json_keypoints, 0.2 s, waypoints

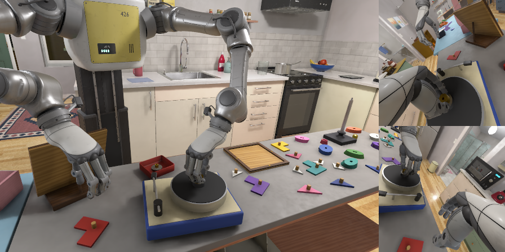R 580 -300 182, 0 0 -100, 94 34 0, 49, tips 13 18 134, 25 83 135, 7 83 135, -11 84 131. L 650 -18 122, 1 1 -100, -4 100 1, 19, tips 15 -31 134, 25 -65 135, 7 -67 135, -11 -62 131. Camera 1049 -419 504, -69 62 -37, 66 75 3
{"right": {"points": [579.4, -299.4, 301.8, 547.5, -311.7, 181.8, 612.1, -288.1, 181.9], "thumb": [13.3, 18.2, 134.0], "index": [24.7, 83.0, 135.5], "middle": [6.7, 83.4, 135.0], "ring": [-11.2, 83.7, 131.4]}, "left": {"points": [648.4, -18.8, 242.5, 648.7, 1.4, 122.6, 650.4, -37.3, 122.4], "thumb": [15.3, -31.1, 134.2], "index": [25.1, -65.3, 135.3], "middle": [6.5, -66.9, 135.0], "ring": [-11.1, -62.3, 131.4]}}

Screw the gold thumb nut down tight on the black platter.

{"right": {"points": [579.8, -300.0, 301.6, 547.8, -312.3, 181.6, 612.7, -288.5, 181.7], "thumb": [13.4, 17.7, 134.3], "index": [24.7, 82.9, 135.5], "middle": [6.7, 83.2, 134.8]}, "left": {"points": [651.4, -18.8, 242.5, 656.0, -7.9, 122.5, 646.6, -29.9, 122.5], "thumb": [16.2, -51.6, 127.4], "index": [23.6, -56.1, 132.2], "middle": [6.5, -63.7, 132.9], "ring": [-11.1, -63.1, 131.5]}}
